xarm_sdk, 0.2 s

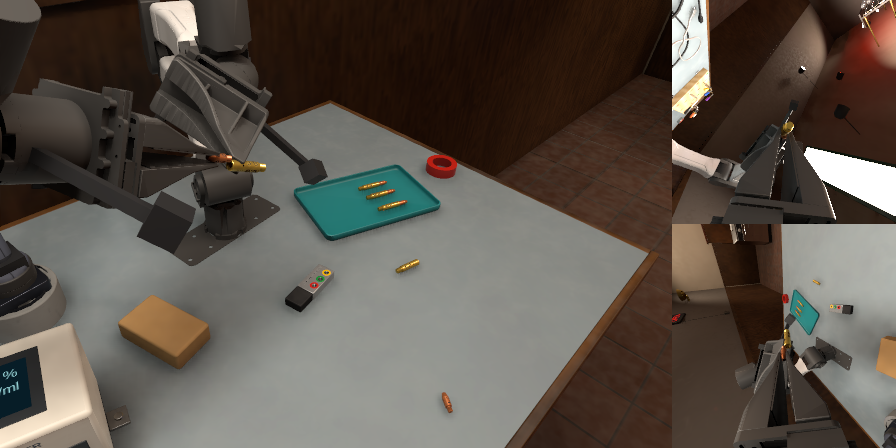R 292 104 314, -7 90 -44, 13 -43 -90, 6. L 286 143 292, 59 -79 14, 34 41 85, 9. Camera 584 -111 527, -46 64 -62, 79 62 5
right.set_servo_cartesian([291.7, 104.3, 313.8, -116.0, -4.9, 6.8])
right.set_gripper_position(73)
left.set_servo_cartesian([285.8, 142.9, 292.1, 80.6, 30.9, 31.9])
left.set_gripper_position(100)

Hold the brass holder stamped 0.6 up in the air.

right.set_servo_cartesian([292.6, 102.5, 310.3, -116.4, -4.4, 6.8])
right.set_gripper_position(20)
left.set_servo_cartesian([286.0, 143.2, 292.6, 80.5, 30.8, 31.9])
left.set_gripper_position(47)
